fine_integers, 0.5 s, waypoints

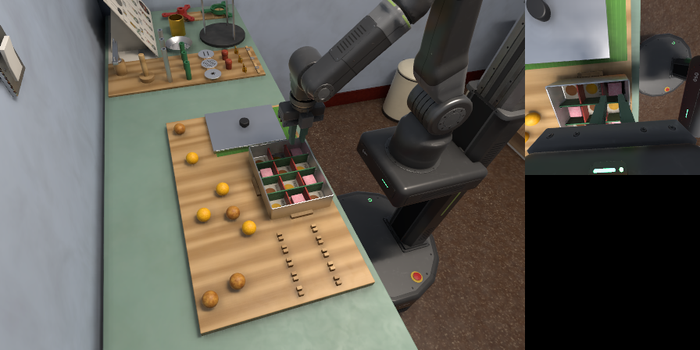R 417 -76 101, 0 0 -100, -100 0 0, 20. Base. Camera 721 536 749, -21 -61 -77, -96 28 3
41664,-7622,10134,-22197,22221,-19,1977,0,0,0

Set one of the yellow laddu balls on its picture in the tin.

57328,-2940,12352,-27230,15662,-49,4077,-12,4,-2
